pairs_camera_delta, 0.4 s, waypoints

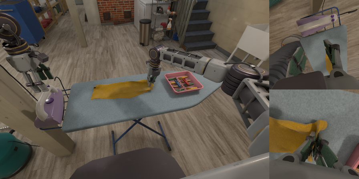R 112 -49 823, -8 71 70, 99 -4 16, 4. L -396 -31 505, 0 70 72, -21 -70 68, 70. Camera 1447, 0 -70 -71

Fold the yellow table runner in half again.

R: position x=-5 y=+4 z=+1 rotation rx=-0.5 ry=+0.1 rz=+0.0 grip=-3 | L: position x=-1 y=+0 z=+1
